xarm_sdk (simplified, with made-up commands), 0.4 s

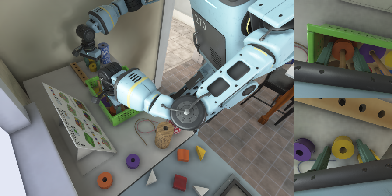R 600 -264 704, 0 0 -100, 78 -63 0, 64. L 518 95 725, 0 1 -100, 36 -93 -1, 48. Base. Camera 534 567 1327, -22 -63 -75, -96 26 6
right.set_servo_cartesian([600.4, -264.3, 703.8, 179.9, -0.3, 51.0])
right.set_gripper_position(496)
left.set_servo_cartesian([517.7, 94.7, 724.7, -179.6, -0.4, 20.9])
left.set_gripper_position(371)
base.move(0.0, 0.0, 0.0)

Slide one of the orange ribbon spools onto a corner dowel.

right.set_servo_cartesian([600.3, -264.3, 704.2, 179.9, -0.9, 51.0])
right.set_gripper_position(457)
left.set_servo_cartesian([517.6, 94.8, 722.9, -179.6, -0.4, 20.4])
left.set_gripper_position(487)
base.move(0.1, 0.1, 0.0)
